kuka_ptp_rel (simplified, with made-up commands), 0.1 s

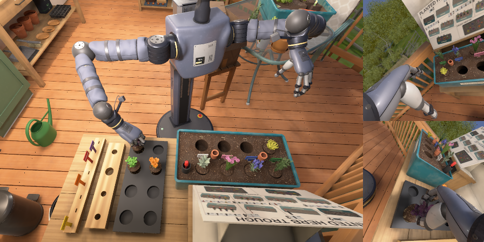R joints 89 111 -102 116 114 -52 -54, 334 -449 914, 0 0 -100, 70 71 0, 34, tips 15 22 124, 23 68 125, 6 73 125, -10 40 61, -21 40 55. L joints 111 48 -75 116 82 -97 66, 484 169 1191, 0 0 -100, -100 0 0, 96, tips 15 12 123, 21 -106 124, 4 -106 125, -13 -107 122, -28 -104 102. Torso joints 678. Base. Camera 805 -456 1699, -51 26 -82, 41 91 4

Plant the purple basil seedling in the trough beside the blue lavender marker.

R: PTP_REL {A1 0.04, A2 0.16, A3 0.80, A4 0.26, A5 0.00, A6 -0.66, A7 0.52}
R: GRIP(18.5)
R: SET_little({little_x -0.3, little_y 0.2, little_z -1.4})
